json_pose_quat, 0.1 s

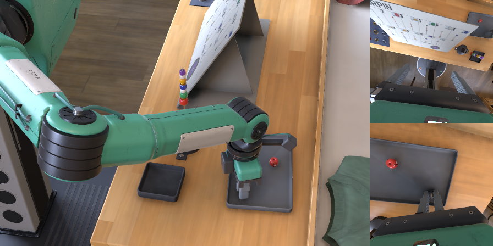R 603 -303 867, 1 0 -100, 33 -94 1, 13. L 420 80 1219, 0 0 -100, 0 -100 0, 110. Camera 652 -1160 1901, -14 70 -70, 99 16 -3
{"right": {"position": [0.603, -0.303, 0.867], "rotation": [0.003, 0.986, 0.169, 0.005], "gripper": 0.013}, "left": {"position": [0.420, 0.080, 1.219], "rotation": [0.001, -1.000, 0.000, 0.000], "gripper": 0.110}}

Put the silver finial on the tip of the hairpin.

{"right": {"position": [0.603, -0.303, 0.872], "gripper": 0.000}, "left": {"rotation": [0.000, -1.000, 0.000, 0.000]}}
